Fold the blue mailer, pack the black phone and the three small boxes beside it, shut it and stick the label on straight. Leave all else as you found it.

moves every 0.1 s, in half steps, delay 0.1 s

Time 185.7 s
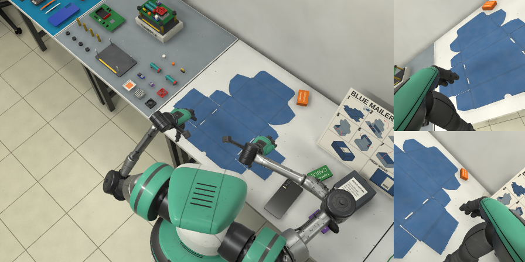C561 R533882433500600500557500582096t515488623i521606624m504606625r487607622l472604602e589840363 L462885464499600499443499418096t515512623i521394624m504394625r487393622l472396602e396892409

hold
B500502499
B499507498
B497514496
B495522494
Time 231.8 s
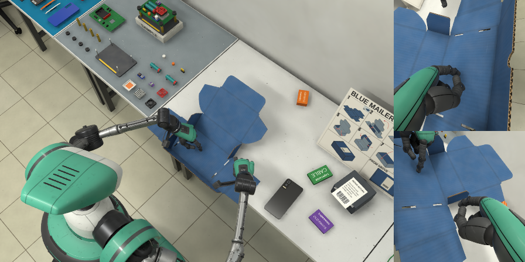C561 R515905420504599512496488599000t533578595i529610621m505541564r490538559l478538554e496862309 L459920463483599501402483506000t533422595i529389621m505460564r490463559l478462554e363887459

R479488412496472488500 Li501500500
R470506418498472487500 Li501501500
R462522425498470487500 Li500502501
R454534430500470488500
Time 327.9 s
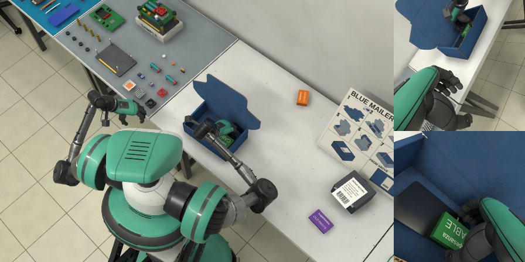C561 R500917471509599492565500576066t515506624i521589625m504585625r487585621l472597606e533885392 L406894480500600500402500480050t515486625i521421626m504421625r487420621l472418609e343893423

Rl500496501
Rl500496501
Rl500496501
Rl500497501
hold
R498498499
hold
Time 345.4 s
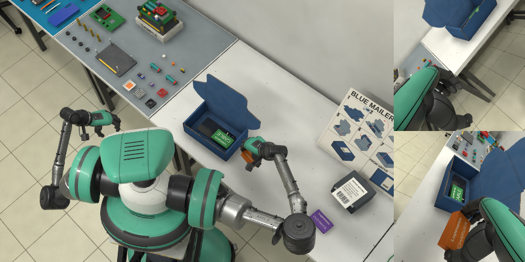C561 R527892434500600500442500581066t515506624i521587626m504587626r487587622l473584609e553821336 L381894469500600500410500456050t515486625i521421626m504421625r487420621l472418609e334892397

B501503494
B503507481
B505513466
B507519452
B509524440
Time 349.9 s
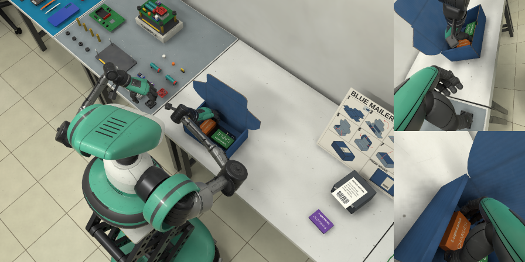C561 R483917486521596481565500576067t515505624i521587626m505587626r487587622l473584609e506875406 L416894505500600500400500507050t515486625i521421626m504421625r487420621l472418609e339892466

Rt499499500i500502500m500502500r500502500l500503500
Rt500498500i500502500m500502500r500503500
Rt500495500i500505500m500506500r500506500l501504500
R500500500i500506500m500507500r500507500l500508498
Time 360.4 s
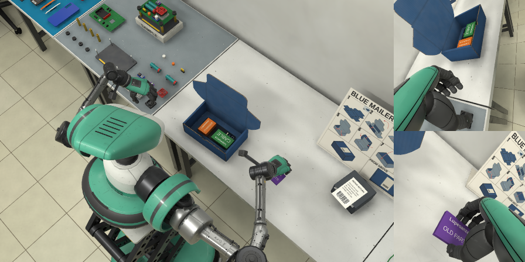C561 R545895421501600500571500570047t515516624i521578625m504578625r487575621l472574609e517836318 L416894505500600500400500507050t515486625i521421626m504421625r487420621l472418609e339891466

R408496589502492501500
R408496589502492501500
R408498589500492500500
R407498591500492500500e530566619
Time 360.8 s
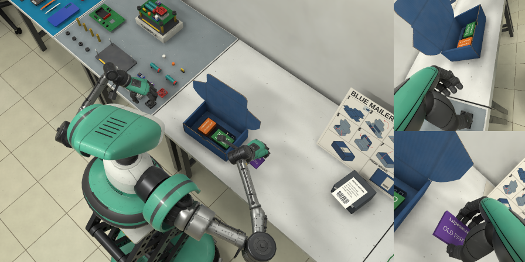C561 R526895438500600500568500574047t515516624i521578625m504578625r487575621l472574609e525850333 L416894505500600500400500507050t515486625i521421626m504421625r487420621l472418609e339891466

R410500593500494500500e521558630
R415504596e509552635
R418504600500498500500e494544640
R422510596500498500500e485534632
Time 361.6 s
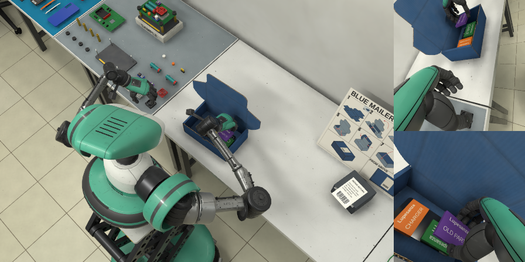C561 R499902471500600499565500576047t515516624i521578625m504578625r487575621l472574609e525868378 L416894505500600500400500507050t515486625i521421626m504421625r487420621l472418609e339892466

R503564499
R501546498t501524495i500486498m500491498r500499501
R500524500t500508499i500495499m500497499r500499500
Rt500499500i500501500m500501500r500501500l500501500
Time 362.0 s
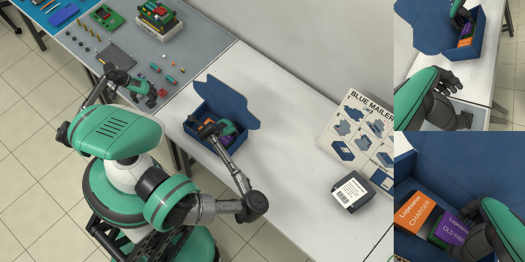C561 R499913471500600500565500576048t515516624i521578626m504578625r487576621l472574609e523873376 L416894505500600500400500507050t515486625i521421626m504421625r487420621l472418609e339892466

Rt500499500r500502500l500502500
Rt500499500i500502500m500502500r500503500l500503500
Rt500499500i500502500m500502500r500503500l500503500
Rt500494500i500506500m500506500r500507500l500507500
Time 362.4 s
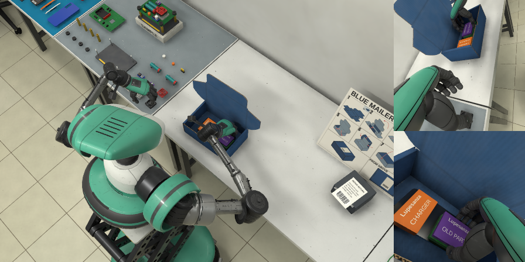C561 R499914471500600500565500576053t515513624i521580625m504580626r487578621l472576609e523873376 L416894505500600500400500507050t515486625i521421626m504421625r487420621l472418609e339892466

Rt500493500i500507500m500506500r500509500l501509500
Rt500495500i500504500m500503500r501507500
Rt500499500i500500499r501503500
Rt500501500i500498500l500503500
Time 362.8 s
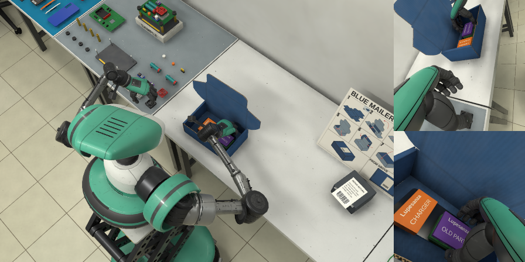C561 R499914471500600500565500576064t515507624i521586625m504586626r488586621l473586609e523873376 L416894505500600500400500507050t515486625i521421626m504421625r487420621l472418609e339892466

Rt500502500i500499500
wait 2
R500470500
R498438499e512474512
R491410492
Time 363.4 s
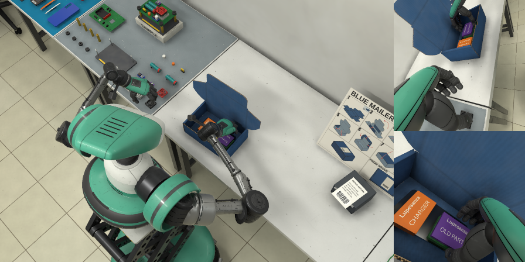C561 R499910471500600500565500576062t515508624i521585625m504585626r488586621l473588609e523873376 L416894505500600500400500507050t515486625i521421626m504421625r487420621l472418609e339892466

R484408483
R488438485
R495474492
hold
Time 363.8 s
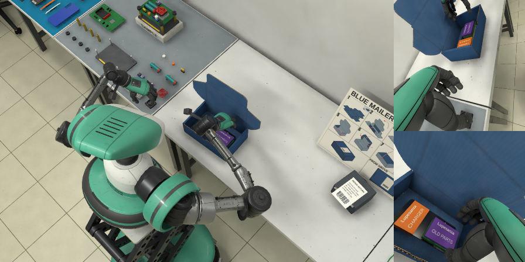C561 R497896468500600500565500576062t515508624i521585625m504585626r488586621l473588609e525868378 L416894505500600500400500507050t515486625i521421626m504421625r487420621l472418609e339892466

hold
hold
hold
R507486493499480497500t500494500i500506500m500506500r500505500l500504499 L530474504506518499500t500505500i500495500m500495500r500495500l501498500
R517474484500458496500t500489500i500511500m500511500r500511500l500508497 L561450507509538496500t500510500i500489500m500490500r500490500l501494500
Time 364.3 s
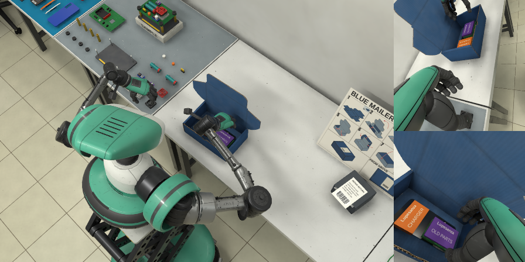C561 R497895468500600500565500576062t515508624i521585625m504585626r488586621l473588609e525867378 L416894505500600500400500507050t515486625i521421626m504421625r487420621l472418609e339892466

R524466480501446494500t500489500i500511500m500511500l500509497 L578436510513548494500t500515500i500484500m500485500r500485500l500490499
R523468479501444494500 L578438510511548493500t500514500i500487500m500487500r500487500l500490498
R521466478501446494500r500502500 L576436509511548493500e561448596
R521466478500446496500 L576436509513548494500l499495498e574450586
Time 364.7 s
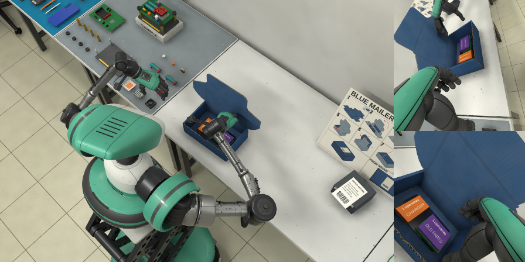C561 R501890465504600501537498593084t515497625i521596625m504596626r488597621l473596606e529863368 L430883507504600507407501536078t515499625i521406626m504407625r487406622l473408608e346883486

R520466479500446496500 L577440508513548494500e586458574
R523468479501446494500 L580446507513548494500l499497499e588454563
R523468479501446494500 L582462501512548496500e588456552
R523466479499446494500 L583474495513548498500e585454541
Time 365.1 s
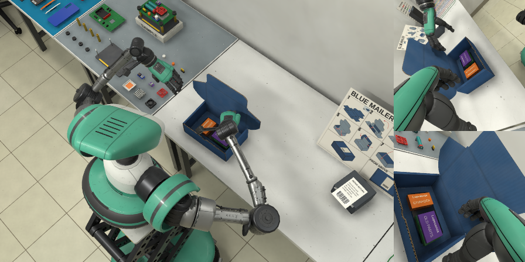C561 R505883461508600504499496600085t515497624i521597625m504597626r488597621l473598606e530857358 L445872510510599513424499564085t515504625i521404626m504404625r487403622l472403606e362874502

R521468478499446494500 L582486492513548501500e588460533
R520464479501444494500 L581486494516548501500e589456524
R521468478501444494500 L580488495516548501500e585452519
R523466479500446496500 L578486496514546499500e579444513
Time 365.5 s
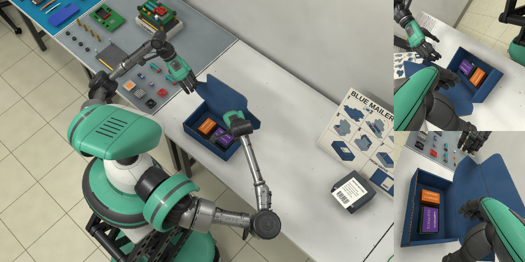C561 R510877457511599507462497593085t515497624i521597625m504597626r488597621l473598606e531853353 L462868509514597518449491586085t515504625i521404626m504404625r487403622l472402606e380865510

R523468479499446494500 L568500497513540501500e569458507
R522466483500446493500 L554512500511534502500e551470501
R521474504499446490500 L529540499506522501500e516490501
R522478530498446487500 L507558500503510499500e488508500
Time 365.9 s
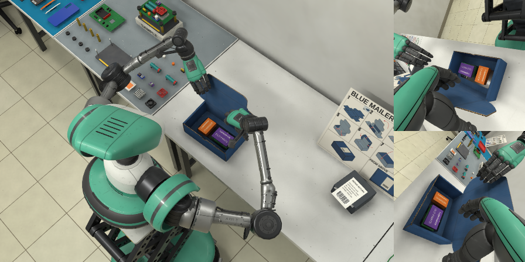C561 R514870453512599512431499572085t515497624i521597625m504597626r488597621l473598606e531851354 L476868509518596522476483596085t515504625i521404626m504404625r487403621l472402606e394856512

R522484551497446486500 L496572500501504498500
R525486558498448485500 L494570501501504498500
R530488558499448483500 L498546499
R532488555499448483500
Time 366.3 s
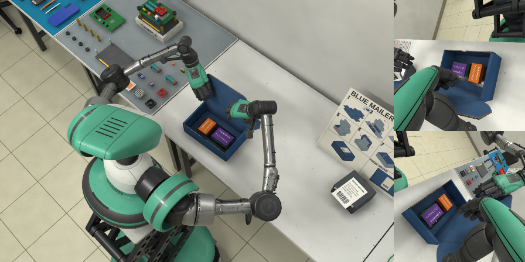C561 R519866461515598516409507542085t515497624i521597625m504597626r488597621l473598606e532850371 L477881509519596522482481596085t515504625i521404626m504404625r487403621l472402606e391859511

R531496549499454486500
R524510541500460488500
R514536523501474491500e492498528
R506560506500488493500e498514499
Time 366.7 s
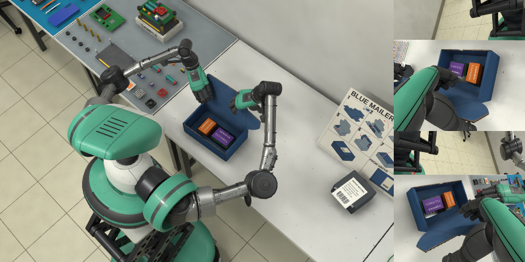C561 R525866472518596521402516510085t515497624i521597625m504597626r488597621l473598606e529846388 L477883509520595523482481597085t515504625i521404626m504404625r487403621l472402606e391860511

R500574496499496497500
R499572494500496500500
R498546496500498500500 Lt500499500
R498518499
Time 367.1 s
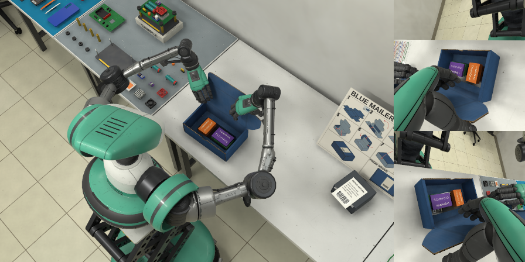C561 R526879472519596522402519504085t515497624i521597625m504597626r488597621l473598606e529850387 L477883509520595522482481597086t515504625i521404626m504404625r487403621l472402606e391860511

hold
Lt501499500
hold
R494500499501508503500 L500498496498490499500
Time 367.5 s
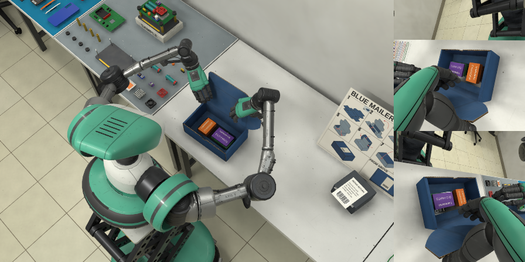C561 R526881472519595523402519503085t515496624i521597625m504597626r488597621l473598606e529851386 L477883509520595522482481597084t515503625i521404626m504404625r487403621l472402606e391860511

R486498496504524505500t501501500 L502496489494476494500
R479494492507538507500 L502494482491462492500
R476492490508542510500 L503494480492458490500
R475492491510542511500 L504492479492458490500
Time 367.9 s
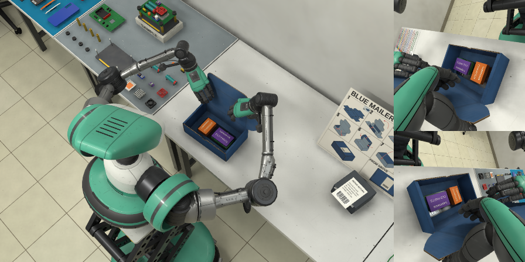C561 R523880471520595522404515522086t515496624i521597625m504597626r488597621l473598606e530853381 L478882507519596522464486592085t515503624i521404626m504404625r487403621l472402606e388862511

R475494494510542511500 L504494479490458489500
R473492498508544510500t501503501l499499501 L504494474490458489500
R468492502508544510500t502504501e502502462 L506494468490458489500
R463492507508540510500l496499501 L511492462492462490500
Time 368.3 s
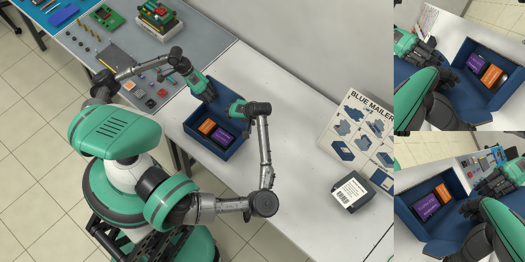C561 R518879470520595522413507549087t513495624i521597625m504597626r488597621l475598606e530856373 L479881502519596522438494578086t514504624i521404626m504404625r487403621l472402606e381864510

R458494512506532509500l495501500 L516494458494470491500
R464496513506520506500t503503501l494502499 L517496466496480495500
hold
R506500499500500500500t503503501l495502499 L499500506500502500500t502497500
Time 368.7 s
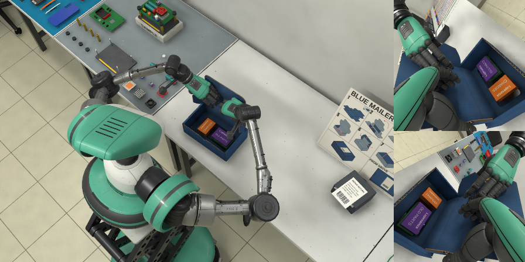C561 R510878472519595523424500565085t514497624i521597625m504597626r488597621l473595607e531856369 L482880495519596522424500565086t514504624i521404626m504404625r487403621l472402606e380866509

R532502489498492499500t503503500 L486502531502510501500
R542488488497492498500 L483486539503510502500
R535460493498496499500l497504498 L487458532
R520428498 L496428518
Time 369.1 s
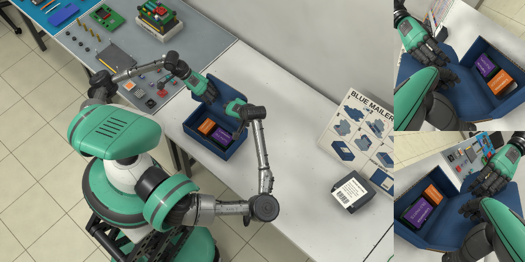C561 R516877470519596522421502561083t517499625i521597625m504597626r488597621l471595607e531856369 L479878501520595522428499569084t516502624i521404626m504404625r487403621l472402606e378865510

R511408502500504500500t500499500l498505498 L499410509500496500500t500500501
R503420502t499499500l498505497 L501422503
R502456501t498498500l500502499 L502458501t499501500
Rl502500500 Lt499501500
